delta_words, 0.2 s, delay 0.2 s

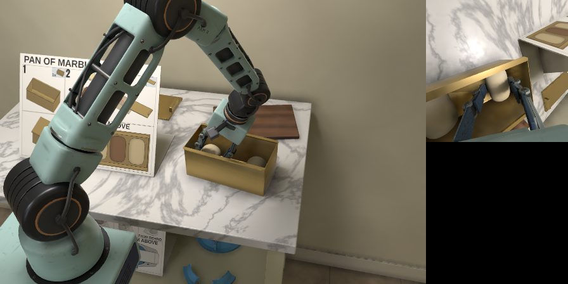R -31 755 875, -37 90 24, -83 -43 35, 60. Base. Camera 1684, -2 63 78, 100 3 0

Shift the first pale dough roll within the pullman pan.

R left 1 down 4 tipaway 0 B500500500
